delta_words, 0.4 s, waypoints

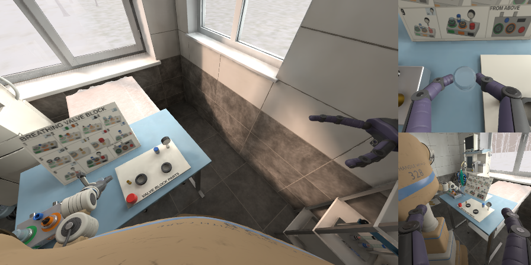R 321 259 192, -98 19 6, 8 12 99, 126, tips 0 -74 146, 0 74 147. L -464 634 203, -41 75 52, 78 0 62, 32, tips 0 25 146, 0 -24 146. Base. Camera 729, 0 78 62, 100 0 0

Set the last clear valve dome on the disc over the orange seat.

R right 0 tipaway 0 L left 117 up 32 near 112 ccw 20 close 15t500489497i500516495 B500500500
